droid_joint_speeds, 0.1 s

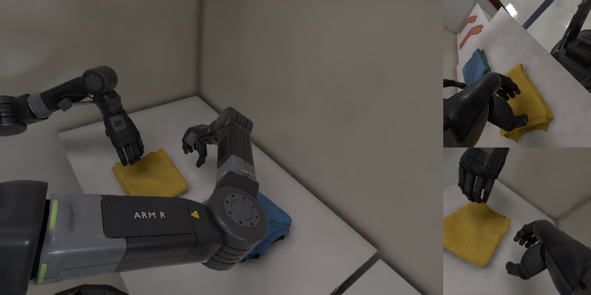R joints 65 25 -74 72 100 -56 -45, 512 -19 109, -7 12 -99, 18 98 11, 46, tips 15 16 124, 21 77 126, 4 78 125, -13 78 122, -28 79 110. L joints 28 29 -32 113 61 -97 -53, 366 131 98, 13 18 -97, 16 97 20, 44, tips 15 -17 124, 21 -77 125, 4 -77 126, -13 -77 121, -28 -79 109. Torso joints 340. Base. Camera 86 -498 682, 58 51 -64, 70 -71 8

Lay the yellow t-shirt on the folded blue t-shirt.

[-0.11, 0.16, 0.03, 0.28, -0.05, 0.15, 0.03, 0.54, 0.000, 0.000, 0.000, 0.000, 0.000, 0.000, 0.000, 0.000, 0.000, 0.000, 0.000, 0.000, 0.000, 0.000, 0.000, 0.04, -0.13, -0.12, 0.03, -0.11, -0.02, 0.15, 0.54, 0.000, 0.000, 0.000, 0.000, 0.000, 0.000, 0.000, 0.000, 0.000, 0.000, 0.000, 0.000, 0.000, 0.000, 0.000, 0.000, 0.000, 0.000, 0.00]
